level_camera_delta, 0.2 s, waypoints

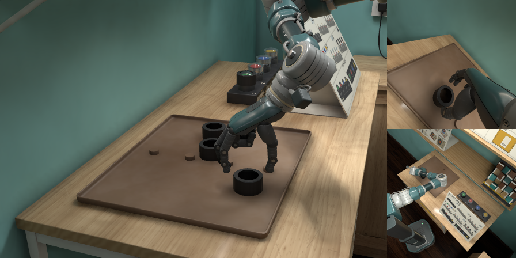R 92 438 844, -1 100 0, -99 -1 12, 67, tips 15 5 124, 23 87 125, 6 87 125, -10 40 66, -21 39 59. Base. Camera 494, -1 39 92, 100 3 0

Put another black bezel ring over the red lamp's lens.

R500502500500500500499t500500500i500500500m500500500r500500500l500500499 B500500500
